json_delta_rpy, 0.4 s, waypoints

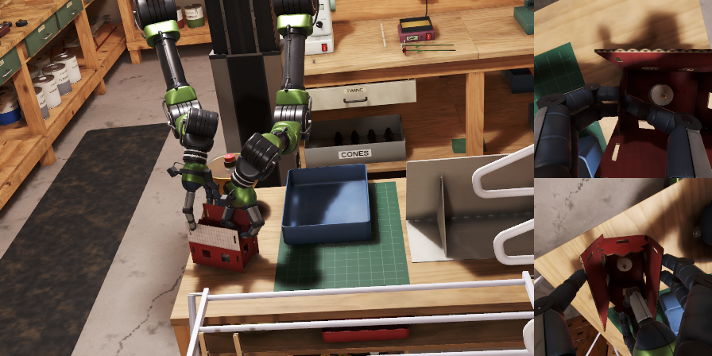R 666 26 138, 0 0 -100, -97 25 0, 92, tips 0 -55 145, 12 54 147, -12 54 147. L 697 129 79, 36 1 -93, -29 -95 -13, 0, tips 0 6 128, 12 -10 127, -12 -7 129. Base. Camera 2152 609 1078, -85 -23 -48, -19 97 -13

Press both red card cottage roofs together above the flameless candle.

{"right": {"position": {"x": -0.8, "y": -0.7, "z": -11.8}, "rotation": {"roll": 0.0, "pitch": -0.1, "yaw": -0.2}, "grip": 0.62, "thumb": {"thumb_x": 0.0, "thumb_y": 9.9, "thumb_z": 0.0}, "index": {"index_x": 0.0, "index_y": -7.1, "index_z": -0.1}, "middle": {"middle_x": 0.0, "middle_y": -7.1, "middle_z": -0.1}}, "left": {"position": {"x": 0.0, "y": -1.2, "z": -3.8}, "rotation": {"roll": 0.9, "pitch": -0.1, "yaw": 0.0}, "thumb": {"thumb_x": 0.0, "thumb_y": -5.0, "thumb_z": -2.0}, "index": {"index_x": 0.0, "index_y": 3.1, "index_z": -1.2}, "middle": {"middle_x": 0.0, "middle_y": 8.0, "middle_z": -4.0}}, "base": {"forward": 0.0, "left": 0.1, "turn_left": 0.0}}
